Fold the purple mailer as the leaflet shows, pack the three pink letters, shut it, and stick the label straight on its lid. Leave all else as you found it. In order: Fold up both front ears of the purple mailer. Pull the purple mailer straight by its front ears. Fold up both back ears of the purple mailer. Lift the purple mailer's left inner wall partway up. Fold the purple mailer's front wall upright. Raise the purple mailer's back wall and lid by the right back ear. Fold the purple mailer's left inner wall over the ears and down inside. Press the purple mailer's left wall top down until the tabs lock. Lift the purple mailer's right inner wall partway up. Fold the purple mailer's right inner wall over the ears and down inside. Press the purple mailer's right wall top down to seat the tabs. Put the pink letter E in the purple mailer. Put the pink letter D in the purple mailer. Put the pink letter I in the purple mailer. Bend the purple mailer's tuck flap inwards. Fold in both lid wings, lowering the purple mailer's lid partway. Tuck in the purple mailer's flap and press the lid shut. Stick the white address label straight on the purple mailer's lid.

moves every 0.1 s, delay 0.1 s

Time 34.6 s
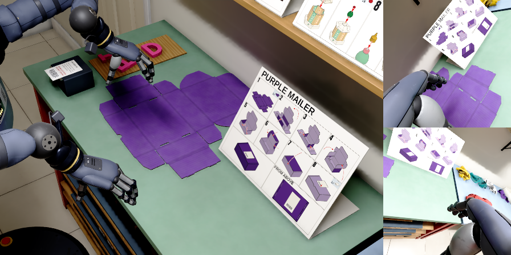C542 R453727457500600500599500517096t515488623i521606624m504606625r487607622l472604602e368660402 L452726565500600500401500483096t515512623i521394624m504394625r487393622l472396602e407691638

B499500565
R500500499 B499500560
B500500553
B500500545
L500500499 B500500536
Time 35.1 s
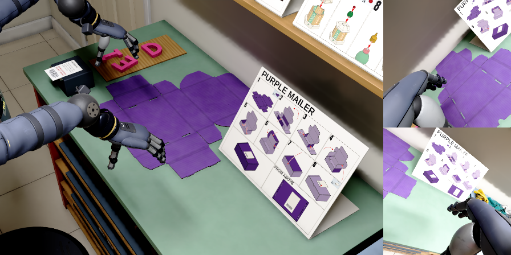C542 R464727481500600500593500536096t515488623i521606624m504606625r487607622l472604602e390660410 L441726587500600500407500464096t515512623i521394624m504394625r487393622l472396602e385691649

R500500499 B500500528
B500500519
R499500499 L500500499 B499500509
R499500498 L501500499
hold
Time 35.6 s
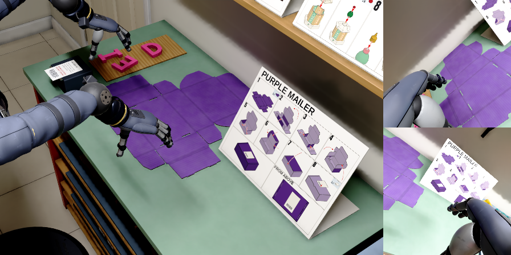C542 R467727491500600500590500543096t515488623i521606624m504606625r487607622l472604602e401661415 L436727594500600500410500456096t515512623i521394624m504394625r487393622l472396602e373691653

hold
L500500500
hold
hold
R500500500
hold
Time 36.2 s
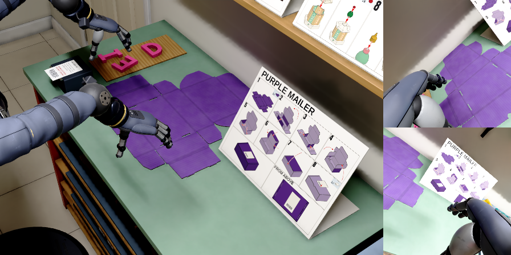C542 R467727490500600500590500543096t515488623i521606624m504606625r487607622l472604602e400661415 L436727594500600500410500457096t515512623i521394624m504394625r487393622l472396602e373691652

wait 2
Ri499500500m500491500r500498500
Ri497500500m500470494r500475500l501490505
Ri495500500m501448474r501445484l504460505
Ri495500500m502451454r502442458l507438483
Rm502472458r502464448l506450456
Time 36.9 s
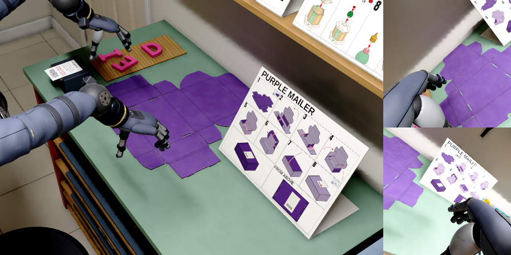C542 R467727490500600500590500543085t515488623i518605624m504571616r488576620l473588609e400661415 L436726594500600500410500457096t515512623i521394624m504394625r487393622l472396602e373691652

Rr501489464l503478457
Rl500499478
Rr500501496l500500494
Rr501500498l501500498
Rl501500498
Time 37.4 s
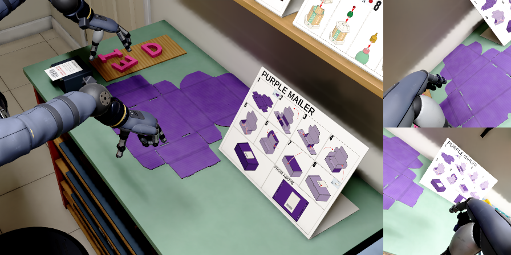C542 R467727490500600500590500543072t515488623i515605624m506544575r490540566l479538563e400661415 L436727594500600500410500457096t515512623i521394624m504394625r487393622l472396602e373691652

Rl501500498
hold
Rl500500499
hold
Rl500501499
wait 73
R501506506502495499500t500507502i500487502 L498507504499506498500t500493501i500507501m500508500r500508500l500505503
R502513512505490498500t500512502i500483502 L495513508498512496500t500489501i500512501m500512500r500512500l500509505
R502516514506488497500t500511501i500485501 L494516509498515494500t500488501i500513501m500512500r500512500l500509504
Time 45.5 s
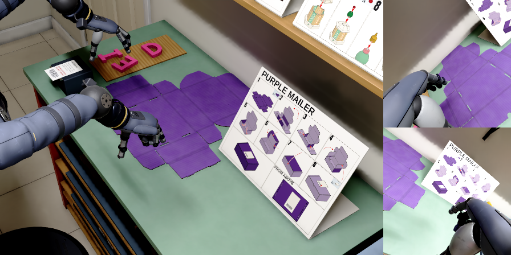C542 R467729492501600502588498548064t515491624i515597625m506544575r491540566l479539560e401662414 L436729595502600499407501462094t515508624i521400625m504399625r488398622l472398604e371692654

R502515514505488497500t500510500i500489500 L494515509498515494500t500488500i500511500m500512500r500512500l501510504
R502515514505488497500t500509500i500489500 L494515509498514495500t500488500i500511500m500512500r500512500l501508503
R502516513506488497500t500510500i500489500 L495516509498514495500t500488500i500510500m500512500r500512500l500513502
R503515513506488497500t500510500i500489500 L495516509498515494500t500488500i500511500m500512500r500512500l500513501
R503515514506489497500t500509500i500488500 L495516509498515494500t500489500i500512500m500512500r500512500l500510499
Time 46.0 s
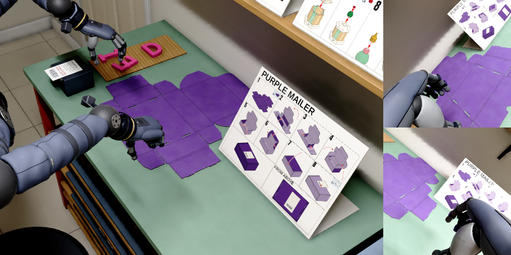C542 R469738500505599514574487566037t515509625i515577626m506543575r491540566l479539560e408674410 L433737599511599494401510489055t515488624i521418626m504418625r488418622l473417610e354702662

R502516514506489498500t500509500i500494500 L495516509498514495500t500491500i500512500m500512500r500512500l500509499
R503515513505488498500t500509500i500495500 L495516509497514495500t500491500i500506500m500505500r500505500l500509500
R503515513505488497500t500510500 L495515509497515495500t500496500i500505500m500505500r500505500l500505500
R503515514506488497500t500504499i500493499 L495515509498515495500t500497500l500503500
R503516514506488497500t501516496i502482495m500500497r499501498l500500498 L495516509498514495500t500497499i500503499m500501499
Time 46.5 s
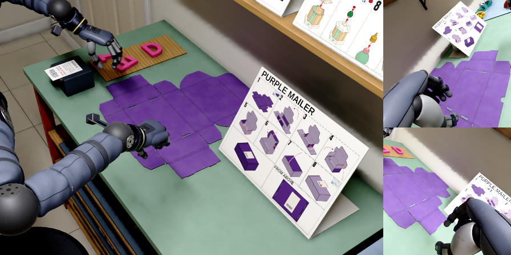C542 R471747509505596526554475580016t515524625i515566626m506543574r491540566l479539560e416693409 L430747605519597485404521520028t515476625i521433626m504432625r488432622l473430609e334709666

R503516513506489497500t500504499i500497499m500500499r499500500l500500499 L495516509498514495500t501487497i500508498m500504499
R503515513505489497500t500512497i501493497m500500498r500500499l500500499 L495516510498514495500t500497500i500502500m500501500
R503515513505488497500t499496502i498510503m500500502r500500502l500500501 L495516510498515494500t500492498i500504499m500503499
R504515514505488497500i499509502 L495516509498515494500t499505502i500496501m500499501
R503516514505488498500r500500501 L496516510498514495500
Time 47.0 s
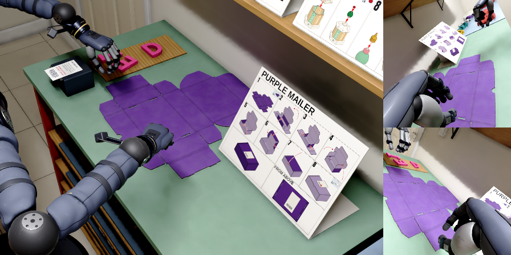C542 R472755517503593537534464587009t515530624i515563625m506543574r490540566l478539559e421715412 L428755609523594475416532543016t515467623i521437625m504435625r488433622l472431609e325712665

R503515514506488497500 L496516510498514495500t500505501
R504515513506488497500 L495516509498515495500t500502500
R503516513505488497500 L495516509498515494500e500509499
R503516514505488497500 L496515508498515494500e504512498
R504515514505488497500 L496515509498515495500e506514498
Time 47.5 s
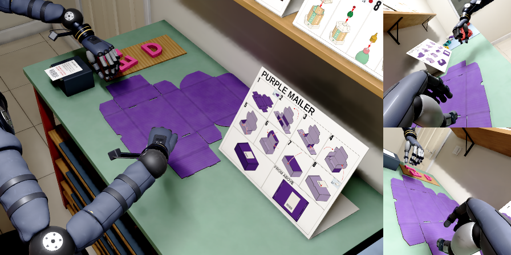C542 R474764525498588547511454588012t515527625i515566625m506544575r490540566l478539559e424737421 L425764614524591465434542563024t515473624i521434625m504434626r488433622l472431609e324718664

R504515514506489498500 L496516509498515495500
R503516514506489498500 L496516509498515494500
R503516514505488497500 L496516508498515494500
R504515514505488497500 L495516509498515495500
R503514513505489497500 L496514508499513495500
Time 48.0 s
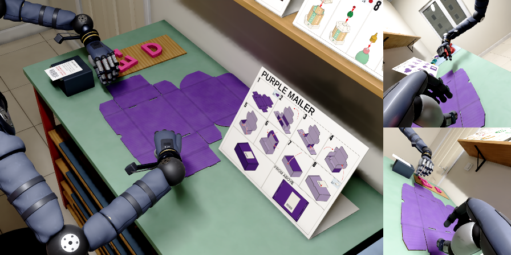C542 R476772532491584554491446583012t515527625i515566625m506544575r490540566l478539559e427749432 L423772618522587456456550575024t515473624i521434625m504434626r488433622l472431609e328725663

R501509508503493498500 L498509505499508497500
hold
R500500499
hold
R500502501 L500502499
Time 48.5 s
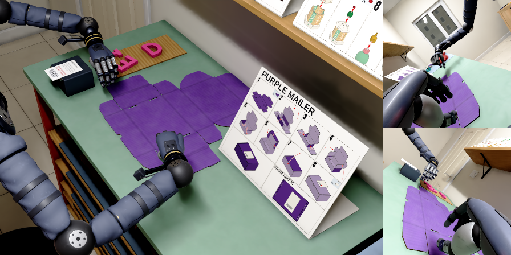C542 R476775535489582556483443580012t515527625i515566625m506544575r490540566l478539559e429753439 L422775620521585452466552578024t515473624i521434625m504434626r488433622l472431609e331728662

R498512504 L502513497
R496523506 L504524495
R497526506 L504526495501500500500
R498523505 L503523495e507507497
R498519503 L501518497
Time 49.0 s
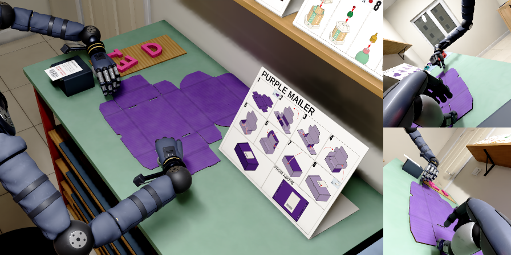C542 R475785538489582556483443580012t515527625i515566625m506544575r490540566l478539559e427758442 L424786618521586453466551579024t515473624i521434625m504434626r488433622l472431609e335733661

R498514501 L500513499
R499508500 L500508499
hold
hold
Rt501496500 L500502500t500504501
R499502501t501495500 L500502499
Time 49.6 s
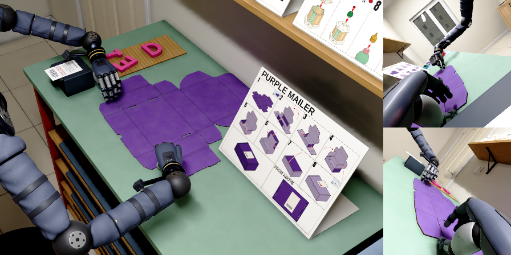C542 R475789538489582556483443580009t515531624i515566625m506544575r490540566l478539559e427759443 L424789617521586453466551579021t515470624i521434625m504434626r488433622l472431609e335734660

R497501503t501494501 L502502496t500505501
R495501506 L504502493t500505501
R495501508t501494501 L505502491t500506501
R495502509t501495501 L506502491
R495502508t501495501 L505502492t500506501
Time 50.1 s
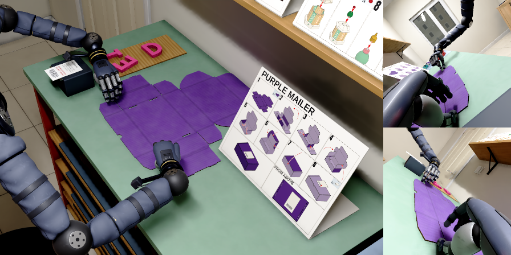C542 R473788540489582556483443580013t514527624i515566625m506544575r490540566l478539559e426760444 L425788615521586453466551579024t516473624i521434625m504434626r488433622l472431609e336735660

R496503508 L504503492t499503501
R497503507t504501501 L504503494t499500501
R498501505t504503501 L503502495t499497501
R498499504t505505500 L502498496t498495500
R499495503t505507500 L501495498t498493499
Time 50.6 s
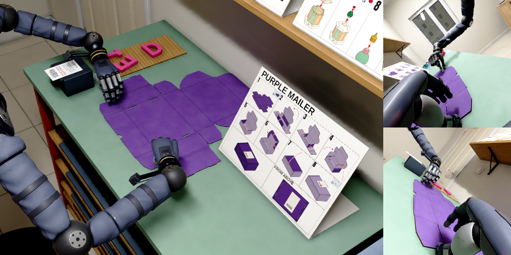C542 R472787541490583555483444581020t512520625i515566625m506544575r490540566l478539559e427759444 L426787613520587454465550579032t516480626i521434625m504434626r488433622l472431609e337734660

R499491502t506509499 L501492499t498490499
R499488501t505511499 L501489498t498488498
R498488502501500501500t504512498e503494497 L501488497t499487498
R497489503t504513498 L502488496t499486497
R496489505t504514498 L503489495t500486497
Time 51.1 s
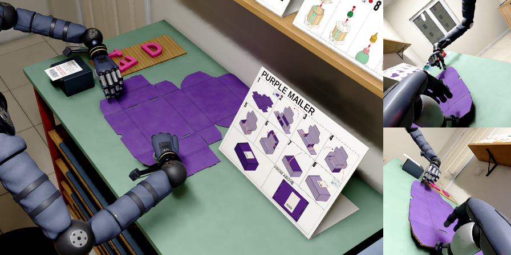C542 R472781542489582555483443581018t515522625i515566625m506544575r490540566l478539559e428757442 L426782613520586454465551579030t514479626i521434625m504434626r488433622l472431609e336732661

R496490507t504514497 L504490493t500485497
R495491508t504514497 L504490491t500486496
R494492509t504514497 L505491490t500486496
R494494510 L506493490t501487497e506497501
R494495510t503510498 L505495491t502490498
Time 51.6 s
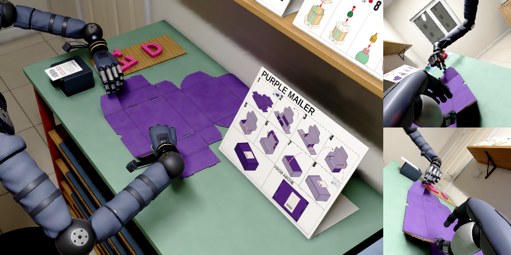C542 R470775544489583555483444581007t516532623i515566625m506544575r490540566l478539559e429756442 L428776610521586454465550579018t513467622i521434625m504434626r488433622l472431609e337730661

R500494502t502505499 L500494499t502495500
R505491493t501499500 L495491507t503500501
R505490492t499494501 L495490508t501506502
R500493498t497491502 L496495505t500509502
R492497512t497492502 L494507508t499508502
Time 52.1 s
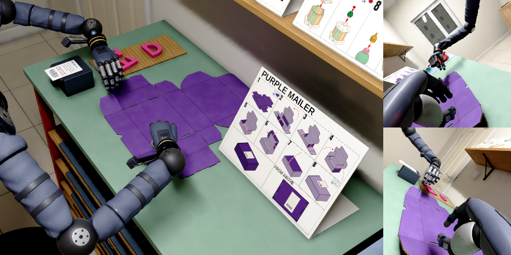C542 R471772543488582556484443580006t518534623i515566625m506544575r490540566l478539559e430755441 L427772612521586453466551579017t516466623i521434625m504434626r488433622l472431609e336728662

R484500527 L492519513
R480508533 L493526512
R481516531 L496526507t500501500
R486523523e496511512 L499516502
R491528514
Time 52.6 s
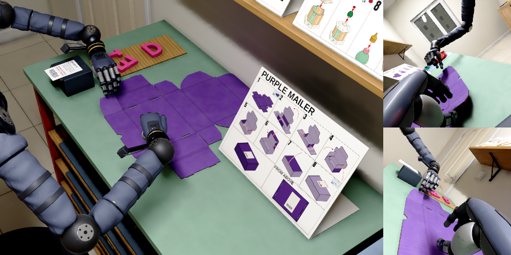C542 R463776557488582556483443580012t515528624i515566625m506544575r490540566l478539559e430759447 L424783617521586453466552579024t515472625i521434625m504434626r488433622l472431609e334732661

R494531507
R496530504
R498519502
hold
Rt500494501
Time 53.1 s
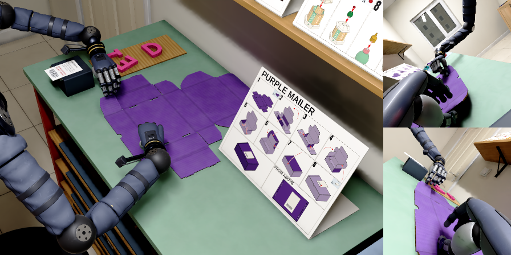C542 R460788560488582556484442580007t515533623i515566625m506544575r490540566l478539559e427764451 L424783617521586453466551579024t515473625i521434625m504434626r488433622l472431609e334732661

R500504501t500493502
Rt500491502
Rt500490502
Rt500489502 L500504501
Rt499488502 L501509501
Rt499487503 L502513500500501500500
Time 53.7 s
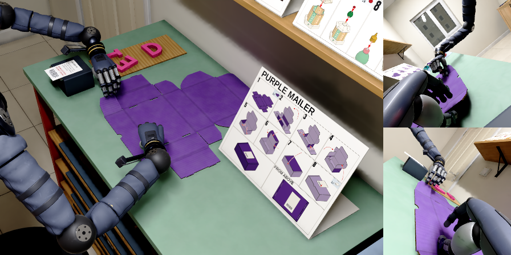C542 R461788560489582556484443580008t516532623i515566625m506544575r490540566l478539559e427764451 L424784617521586453466551579024t515473625i521434625m504434626r488433622l472431609e334732661

Rt499486503 L503514500e507504498
Rt499486503 L505510497
Rt499485502 L508504490
Rt499485502 L509500486
Rt499484502 L508496488t500502500
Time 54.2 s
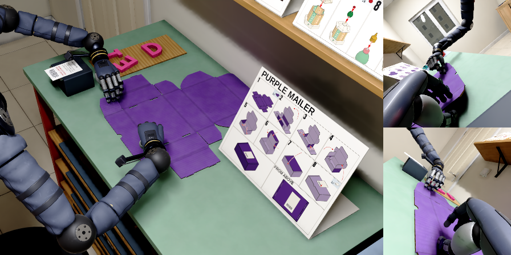C542 R460788561489582556484443580009t515531624i515566625m506544575r490540566l478539559e427764452 L427788613520586453467551579023t515472624i521434626m504434626r488433622l472431609e338735659

Rt499483502 L506489491
L506482492
Rt499482502 L507478490
Rt499482502 L509479486t500499500
Rt499481502 L512483482e511494501
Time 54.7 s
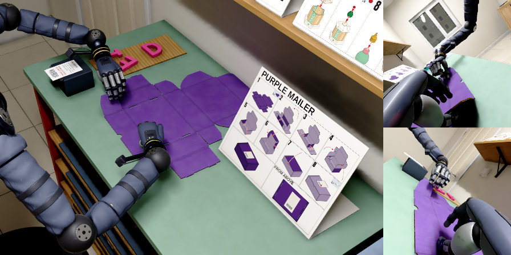C542 R460788561489582556484442580010t515530624i515566625m506544575r490540566l478539559e427764452 L430780608520586453466551579025t515474624i521434626m504434626r488433622l472431609e340733660

L514488479e514496499
R500506499t499481502 L515494477t500497500e516500497
Rt499480502 L515501476
L514508478
Rt499480502 L512514481
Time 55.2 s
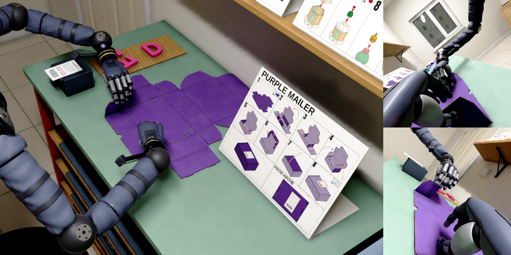C542 R460788561489582557484442580011t515529624i515566625m506544575r490540566l478539559e427764452 L437777596520586453467551579025t515474625i521434625m504434626r488433622l472431609e347733659

R502497497t499479502 L510517485t500497499
R504480492499501500500 L507518489
R510473484 L505518492
R516478474t500504500 L503517494
R519487466t501515499 L501512497500500500500t500501500
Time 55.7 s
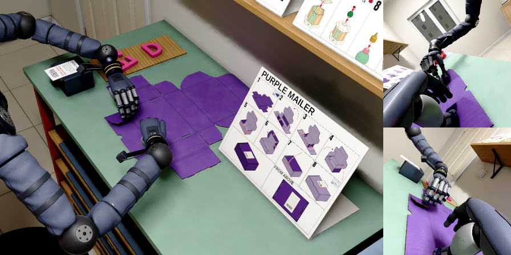C542 R464780556489582556485443581030t514510626i515566625m506544575r490540566l478539559e428761448 L441786590520586453466551579022t515470624i521434626m504434626r488433622l472431609e353739655

R522492463t501516498e500487482 L500507499t500503501
R521502467e499491487 Lt500506502
R517516475e496499494 Lt500508502
R510520485 Lt500510503
R504510494 Lt500511503
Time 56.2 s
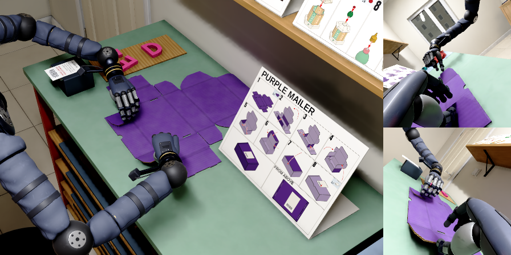C542 R473782539489582556484443580013t515527624i515566625m506544575r490540566l478539559e427757441 L441787590520586453466551579018t516467623i521434626m504434626r488433622l472431609e354740654

R501503499500500500500 Lt499512503
Lt499513502
Lt499514502
Lt499515502
Lt499516503
R502500501
Lt499517503
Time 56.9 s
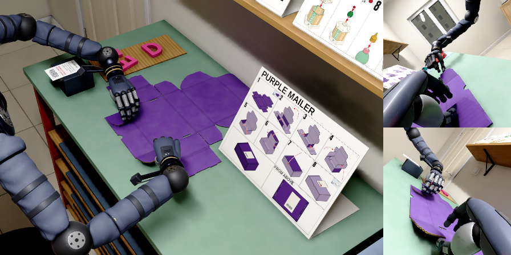C542 R474783538489582556484443580013t515527624i515566625m506544575r490540566l478539559e427757441 L442787589520586453467551579020t516468623i521434626m504434626r488433622l472431609e354740654

Lt499518502
Lt499518502
Lt499519502
R500502500 Lt499519502
R500506501 Lt499520502
R500511501
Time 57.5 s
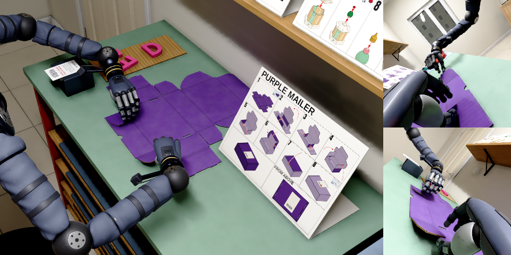C542 R474783538489582556484443580013t515527624i515566625m506544575r490540566l478539559e427757441 L442786589520586453467552579021t515470624i521434626m504434626r488433622l472431609e354740654

R500514501 Lt499521502
R500513503
R496508509 Lt498522502
R493502514
R493498514 Lt498522502
